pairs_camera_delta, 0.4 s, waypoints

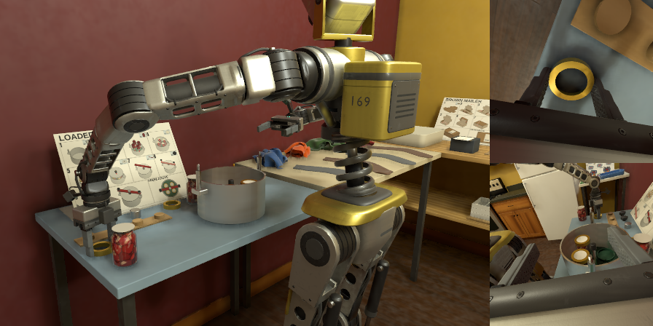R 99 -115 1313, -59 31 -75, -81 -15 57, 100. L -378 220 988, 0 97 25, 53 -21 82, 58. Base. Camera 469, 0 -97 -24

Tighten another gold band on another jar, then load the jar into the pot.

R: position x=+0 y=+0 z=+0 rotation rx=+0.5 ry=-0.3 rz=-0.4 | L: position x=+0 y=-12 z=-3 rotation rx=+0.0 ry=-0.1 rz=+0.1 grip=-10 | base forward=+0 left=+0 turn_left=+0.0
